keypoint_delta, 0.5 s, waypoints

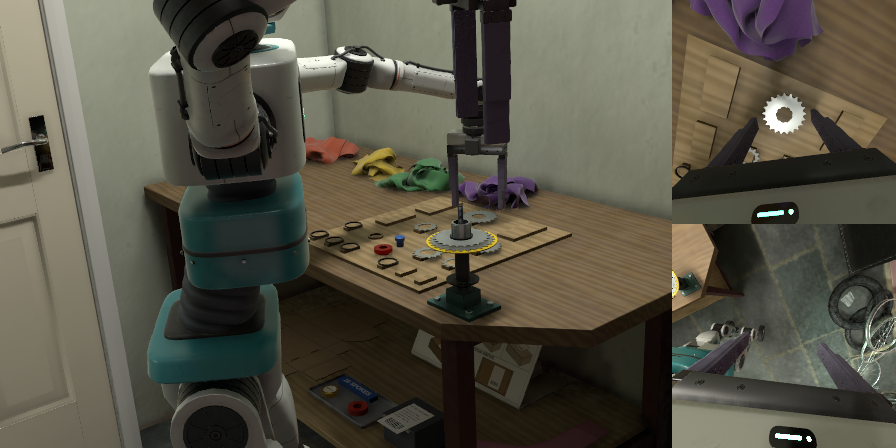R 140 190 884, 0 100 0, 6 0 -100, 128. L 284 596 1860, -1 100 0, 91 1 -42, 98. Base. Camera 650, -3 32 95, 100 8 0

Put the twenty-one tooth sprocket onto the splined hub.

R500500500 L501527499500501501500501501 B500500500
